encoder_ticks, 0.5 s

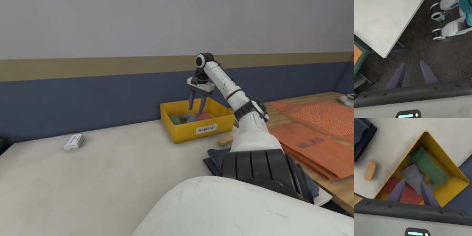R joints -26 80 64 73 65 -112 -108, 285 -731 150, 13 -12 -98, 96 -25 15, 52. L joints 96 72 -58 118 108 -112 -39, 365 315 221, 15 -10 -98, -99 -1 -15, 51. Torso joints 284. Base. Head -66 29. Camera 107 -83 460, 36 -80 -48, -91 -41 0
1755,2956,2778,2875,2786,769,822,52,3144,2866,1388,3391,3282,774,1609,51,284,0,0,2048,1298,2373

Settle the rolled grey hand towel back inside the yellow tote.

1781,2917,2777,2874,2778,744,1028,47,3144,2866,1388,3390,3282,774,1608,51,284,0,0,2048,1298,2373
